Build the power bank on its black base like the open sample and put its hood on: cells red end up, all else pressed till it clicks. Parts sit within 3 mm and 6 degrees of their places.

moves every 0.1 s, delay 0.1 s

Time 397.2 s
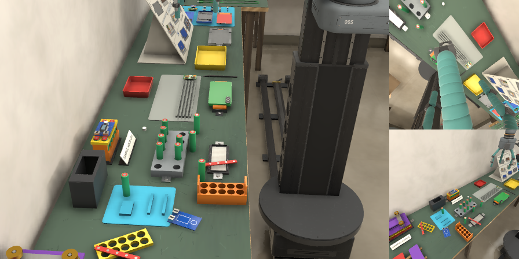C533 R496613596500600500400500507128e551516598

hold
B503500500
B511500500
B521500500
B532500500
B542500500
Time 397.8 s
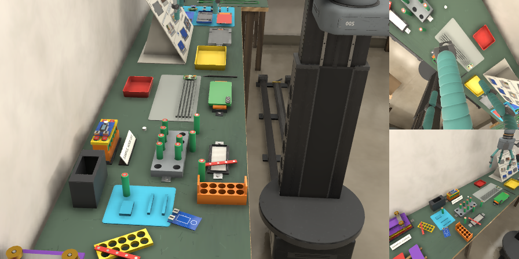C533 R496613590500600500400500508128e551516593

B550500500
B556500500
B560500500
B564500500
B565500500
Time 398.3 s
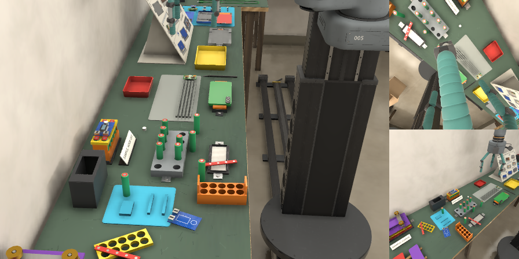C533 R493613556500600500400500507128e548516558

B565500501
B564500501
B559500500
B554500500
B547500500
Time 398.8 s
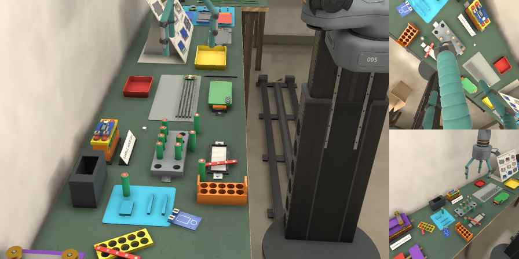C533 R491613524500600500400500507128e546516530

B539500500
B530500500
B520500500
B509500500
hold
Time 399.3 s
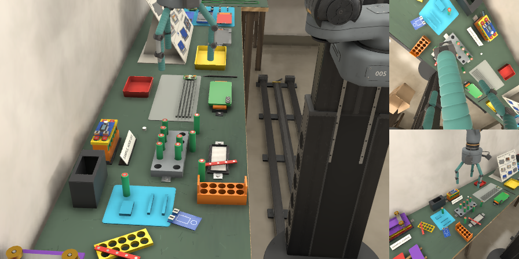C533 R490613507500600500400500507128e545516510

hold
hold
hold
hold
hold
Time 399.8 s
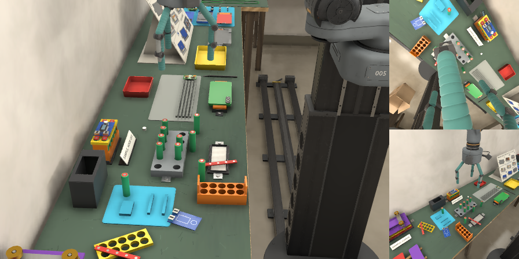C533 R490613507500600500400500507128e545516510

hold
R500500500
R500500499
B500500499
R501500499 B500500498
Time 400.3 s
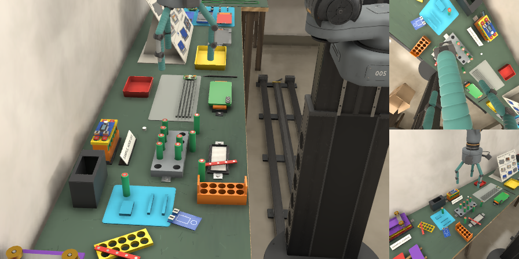C533 R490613507500600500400500507128e545516509

R501500499500499500500 B501500498
R501500498 B501500497
R500500497 B501500496
R500500497500499500500 B501500496
R501500497 B501500496
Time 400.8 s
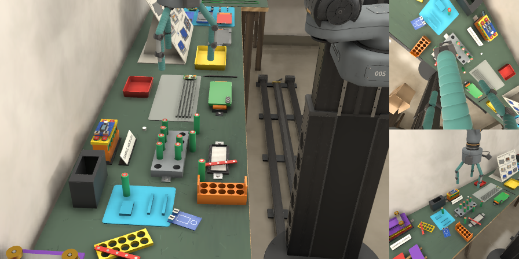C533 R490613507500600500400500508128e545516509

R502500496500499500500 B501500495
R502500496500499500500 B502500494
R501500496500498500500 B502500493
R501500495 B502500493
R502500495500498500500 B502500492
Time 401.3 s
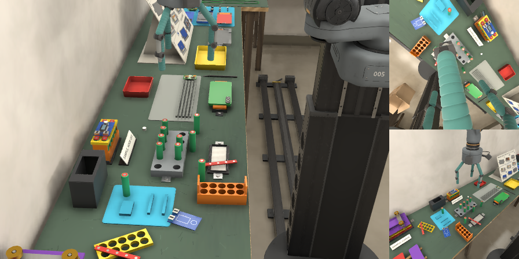C533 R490613507500600500400500507128e545516509

R502500495 B502500491
R502500495500498500500 B502500491
R502500495 B502500491
R502500494500498500500 B503500490
R502500493500498500500 B503500489
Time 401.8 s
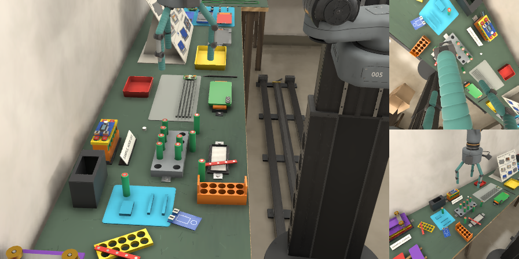C533 R490613507499600500400499507128e545515509

R502500492500498500500 B503500489
R502500492500498500500 B503501489
R502500493500497500500 B503501488
R503500492500497500500 B503500487
R503500492500497500500 B504500486
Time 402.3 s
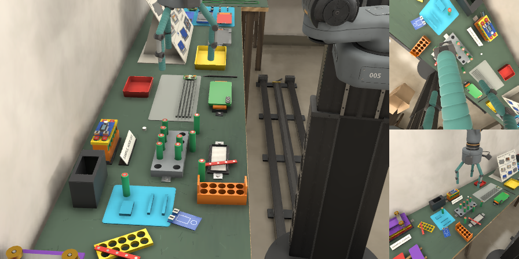C533 R490613507499600500400499507128e545515508

R502500492500497500500 B504500486
R503500491500497500500 B504501486
R503500490500497500500 B504501485
R503500490500497500500 B504500484
R502500490500497500500 B504501484
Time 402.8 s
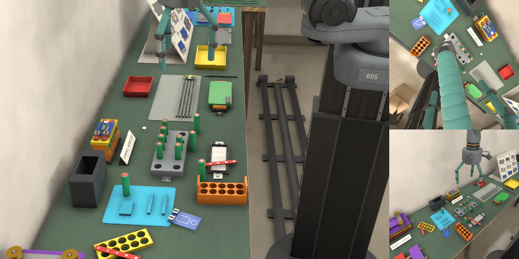C533 R490613507499600500400499507128e545514508

R502500491500497500500 B504501484
R504500490499497500500 B504500483
R503500489499497499500 B504501483
R502500489500496499500 B505501483
R503500488500496500500 B505501482
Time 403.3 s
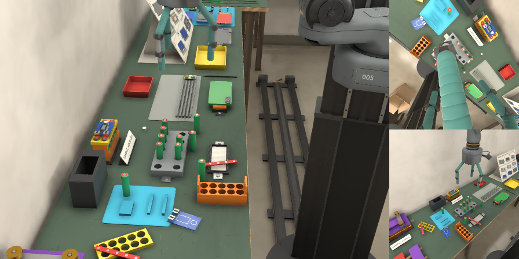C533 R490613507500600500400500507128e544514507

R503501488500496500500 B504502481
R504500488500496500500 B505501480
R503499489500497500500 B505501481
R502500488500497500500 B505502481
R504500487500496500500 B505501480
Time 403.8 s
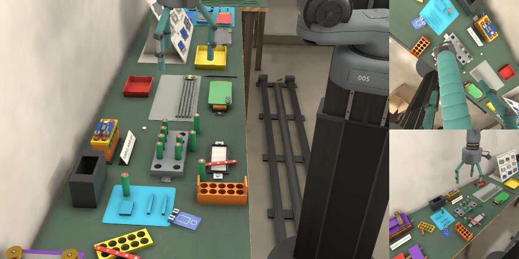C533 R490613507500600500400500507128e544514507

R503500487500496500500 B505501479
R502500487500495500500 B505502479
R502500487500495500500 B505502479
R503500486500496500500 B505502478
R503500486500496500500 B505502478
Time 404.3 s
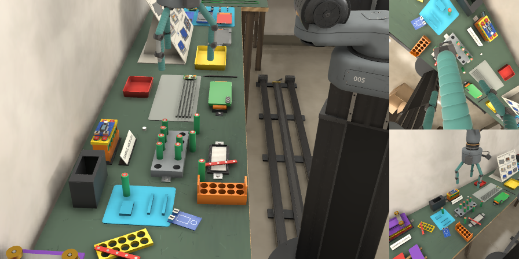C533 R490613507500600500400500507128e544513506

R503500486500496500500 B505502478
R502500486500495500500 B505502477
R502500486500495500500 B505502477
R502500485499496500500 B504502477
R503500485499496500500 B504502477
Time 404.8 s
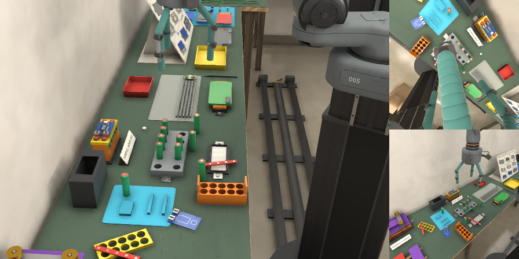C533 R490613507499600500400499507128e543513505

R503500485500495500500 B505503477
R502500485500495500500 B505503477
R502500484500495500500 B505503476
R502500485500495500500 B505503476
R502500485500495500500 B505503475
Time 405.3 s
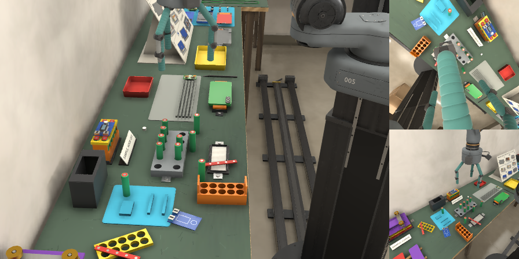C533 R490613507499600500400499507128e543512505

R502500484500495500500 B504503475
R502500484500495500500 B504503476
R502500484500495500500 B504503476
R501500483500495500500 B504503475
R501500483500496500500 B504503475
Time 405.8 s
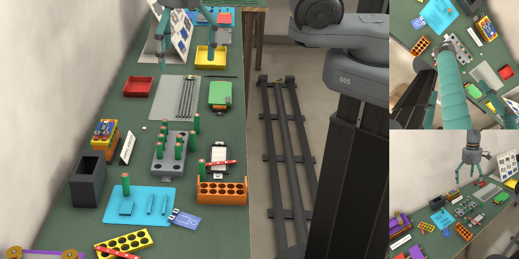C533 R490613507499600500400499507128e543512505

R501500484500495500500 B504503475
R502500484499495500500 B504503475
R502500483499495499500 B504503475
R501500483500495499500 B504503475
R500500483500495500500 B503503475
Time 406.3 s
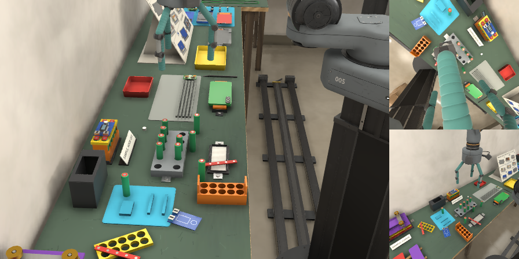C533 R490613507500600500400500507128e543512505

R501500483500495500500 B503504475
R502500483500495500500 B504503475
R501500483500495500500 B504503475
R499501482500495500500 B502504475
R501500483500495500500 B503503475
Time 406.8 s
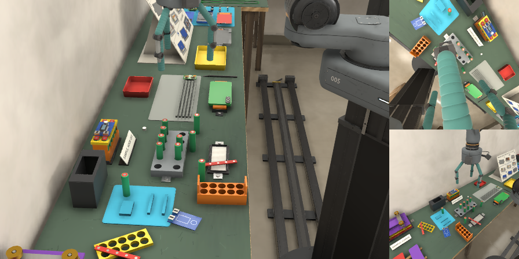C533 R490613507500600500400500507128e543511505

R502499483500495500500 B503503475
R499500483500495500500 B502503475
R500500482499495500500 B503503475
R500500482499495500500 B502503475
R501500482500495500500 B502503476
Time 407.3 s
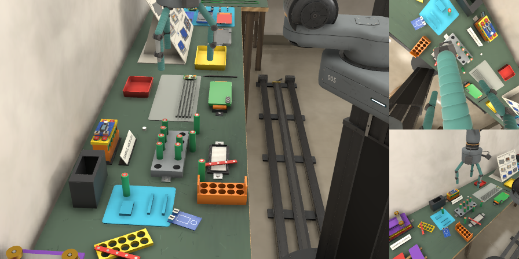C533 R490613507500600500400500507128e543511505

R501500483500495500500 B502503476
R500501483500495500500 B502503476
R500500482500496500500 B502503476
R499500483500496500500 B502503476
R500500483500495500500 B502502476
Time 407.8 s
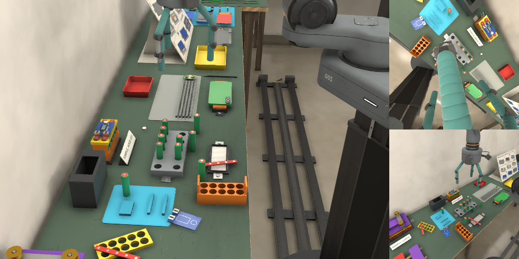C533 R490613507500600500400500507128e543511505

R500500483500495500500 B501502477
R500500483499495500500 B501503477
R500500483499496500500 B501503477
R499500483500496500500 B501502478
R499500483500495500500 B501502478
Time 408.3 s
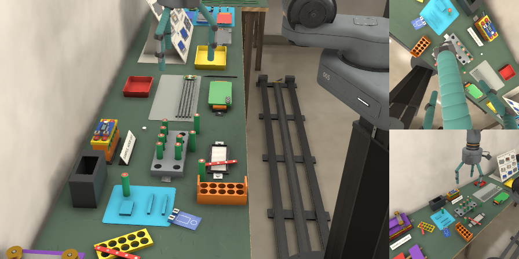C533 R490613507499600500400499507128e542511506

R499500484500495500500 B501502478
R500500484500496500500 B501502478
R499500483500496500500 B501502479
R499500484500496500500 B501502479
R499500484500496500500 B500502479
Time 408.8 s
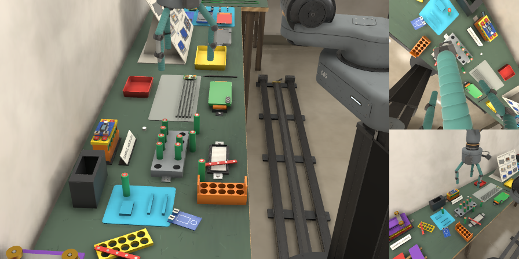C533 R490613507499600500400499507128e542511506

R500500485500496500500 B500501480
R500500485499496500500 B501501480
R499500485499496500500 B501502481
R498500484500496500500 B500502481
R499500484500496500500 B500501481
